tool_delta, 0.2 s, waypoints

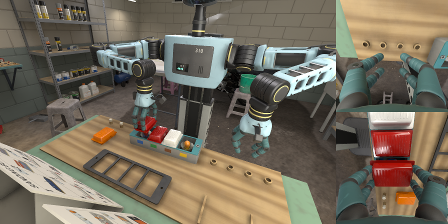R -82 353 582, 0 100 0, -38 0 -92, 78, tips 19 -46 131, 19 48 131, -19 48 132, -19 -47 132. L 279 345 416, 5 99 11, -92 0 39, 33, tips 19 25 131, 19 -25 131, -19 -25 131, -19 25 131. Base. Camera 464, 2 47 89, 100 -4 0

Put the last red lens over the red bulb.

R500500500500500500484t500509500i500487500m500487500r500511500 L500500500500500500501i500500500m500500500 B500500500
